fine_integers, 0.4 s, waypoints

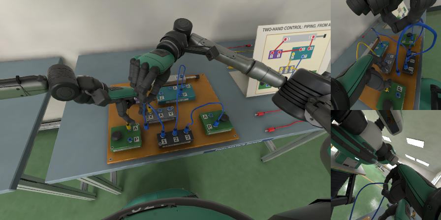R 320 -13 1063, -55 46 -69, -53 45 72, 0, tips 18 39 107, 19 52 108, 6 45 62, -10 43 56, -22 41 51. L 384 19 927, -24 -20 -95, -67 75 1, 29, tips 16 -24 124, 24 -69 125, 6 -69 125, -10 -40 66, -21 -39 60. Base. Head -11 49. Camera 117 -15 1317, 57 -13 -81, -20 -98 2
32025,-1268,106348,11026,-23759,-10084,0,1762,3917,10711,1898,5224,10844,627,4495,6234,-1008,4346,5568,-2186,4144,5081,38372,1861,92737,10128,-26437,1500,2939,1551,-2428,12425,2411,-6863,12533,624,-6872,12505,-974,-4024,6616,-2150,-3905,5951,0,0,0,-1985,8519

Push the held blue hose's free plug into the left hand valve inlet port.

31924,-1192,106302,11021,-23764,-10090,0,1818,4638,10318,2001,4568,10446,625,4497,6275,-1021,4375,5549,-2114,4062,5148,36097,-335,91537,9420,-26699,1377,2940,1549,-2437,12425,2486,-6898,12529,622,-6876,12502,-982,-4012,6549,-2132,-3896,5998,-66,36,1,-1979,8519
